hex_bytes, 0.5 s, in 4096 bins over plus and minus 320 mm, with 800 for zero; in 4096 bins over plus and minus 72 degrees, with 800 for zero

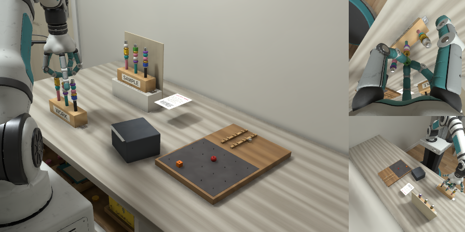R -355 466 1175, 2 100 2, 79 -2 61, 12, tips 0 -14 132, 89 -29 145, 9 11 132, -8 11 132, -98 -32 141. Base. Camera 622, 2 46 89, 100 -3 0

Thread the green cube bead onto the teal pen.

7FF7FF84D800800800FFF8008008008008008008008008007F97FF807800800800800800800
